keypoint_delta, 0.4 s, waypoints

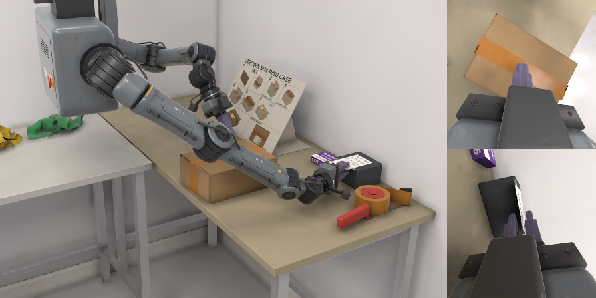R 405 897 1846, 65 0 76, 0 -100 0, 19. L 25 790 1891, 45 82 -36, -62 0 -78, 0. Base. Camera 972, 0 41 91, 100 -1 0

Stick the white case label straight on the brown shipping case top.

R500500500499482500499519500 L500500500500500499500500500 B500500500
